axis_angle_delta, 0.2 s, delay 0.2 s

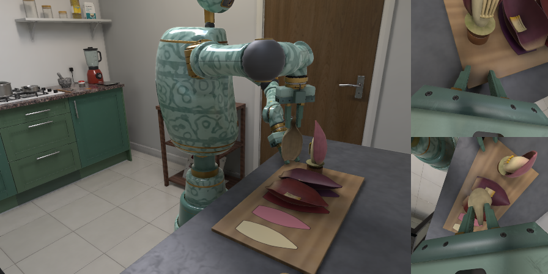R 331 -238 230, 1 0 -100, 97 23 0, 24. L 365 -71 27, 34 -55 -76, -85 -53 0, 40. Base. Camera 177 -1156 512, -14 93 -34, 99 13 -4

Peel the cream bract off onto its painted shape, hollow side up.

right position: 0.2 -5.0 0.1; rotation: 0.01 0.00 -1.00 18.0; gripper: 2.2
left position: 0.0 0.0 -0.4; rotation: 0.35 0.91 0.22 0.6
base: 0.0 0.0 0.0
